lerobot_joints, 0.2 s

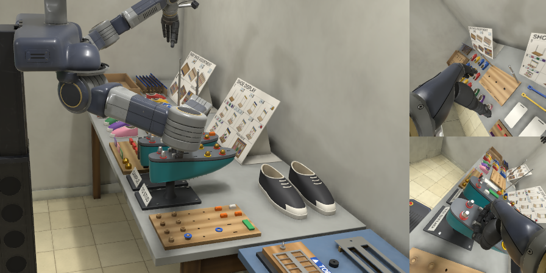R joints 43 81 -100 103 104 -50 -38, 391 -32 151, -4 5 -100, 1 100 5, 0, tips 17 35 107, 19 55 109, 7 45 62, -10 43 56, -22 42 51. L joints 56 100 -57 54 44 -104 53, 540 559 429, -1 0 -100, -34 -94 0, 96, tips 15 12 123, 21 -106 124, 4 -106 125, -13 -107 122, -28 -104 102. Torso joints 643. Base. Camera -43 -1451 753, 33 88 -33, 94 -33 6
{"right_j1.pos": 43.0, "right_j2.pos": 81.3, "right_j3.pos": -99.9, "right_j4.pos": 103.0, "right_j5.pos": 104.2, "right_j6.pos": -49.6, "right_j7.pos": -38.1, "right_grip.pos": 0, "right_thumb_x.pos": 17.4, "right_thumb_y.pos": 34.9, "right_thumb_z.pos": 106.7, "right_index_x.pos": 18.5, "right_index_y.pos": 55.2, "right_index_z.pos": 108.8, "right_middle_x.pos": 6.5, "right_middle_y.pos": 44.9, "right_middle_z.pos": 62.4, "right_ring_x.pos": -10.4, "right_ring_y.pos": 43.0, "right_ring_z.pos": 55.7, "right_little_x.pos": -21.6, "right_little_y.pos": 41.8, "right_little_z.pos": 50.8, "left_j1.pos": 56.3, "left_j2.pos": 100.4, "left_j3.pos": -57.5, "left_j4.pos": 54.2, "left_j5.pos": 44.1, "left_j6.pos": -103.6, "left_j7.pos": 53.4, "left_grip.pos": 100, "left_thumb_x.pos": 15.1, "left_thumb_y.pos": 12.0, "left_thumb_z.pos": 123.1, "left_index_x.pos": 21.1, "left_index_y.pos": -105.7, "left_index_z.pos": 124.2, "left_middle_x.pos": 4.0, "left_middle_y.pos": -106.2, "left_middle_z.pos": 125.3, "left_ring_x.pos": -12.5, "left_ring_y.pos": -106.9, "left_ring_z.pos": 121.5, "left_little_x.pos": -28.1, "left_little_y.pos": -104.4, "left_little_z.pos": 102.2, "t1.pos": 643.0, "forward.pos": 0.0, "left.pos": 0.0, "turn_left.pos": 0.0}

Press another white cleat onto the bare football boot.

{"right_j1.pos": 42.9, "right_j2.pos": 81.6, "right_j3.pos": -99.7, "right_j4.pos": 103.1, "right_j5.pos": 104.4, "right_j6.pos": -49.7, "right_j7.pos": -37.8, "right_grip.pos": 0, "right_thumb_x.pos": 17.4, "right_thumb_y.pos": 33.9, "right_thumb_z.pos": 106.7, "right_index_x.pos": 18.5, "right_index_y.pos": 56.2, "right_index_z.pos": 108.8, "right_middle_x.pos": 6.5, "right_middle_y.pos": 45.0, "right_middle_z.pos": 62.3, "right_ring_x.pos": -9.8, "right_ring_y.pos": 42.4, "right_ring_z.pos": 56.1, "right_little_x.pos": -21.1, "right_little_y.pos": 41.8, "right_little_z.pos": 50.8, "left_j1.pos": 56.3, "left_j2.pos": 100.3, "left_j3.pos": -57.5, "left_j4.pos": 54.2, "left_j5.pos": 44.1, "left_j6.pos": -103.6, "left_j7.pos": 53.4, "left_grip.pos": 100, "left_thumb_x.pos": 15.1, "left_thumb_y.pos": 12.0, "left_thumb_z.pos": 123.1, "left_index_x.pos": 21.1, "left_index_y.pos": -105.7, "left_index_z.pos": 124.2, "left_middle_x.pos": 4.0, "left_middle_y.pos": -106.2, "left_middle_z.pos": 125.3, "left_ring_x.pos": -12.5, "left_ring_y.pos": -106.9, "left_ring_z.pos": 121.5, "left_little_x.pos": -28.1, "left_little_y.pos": -104.4, "left_little_z.pos": 102.2, "t1.pos": 643.3, "forward.pos": 0.0, "left.pos": -0.1, "turn_left.pos": 0.0}
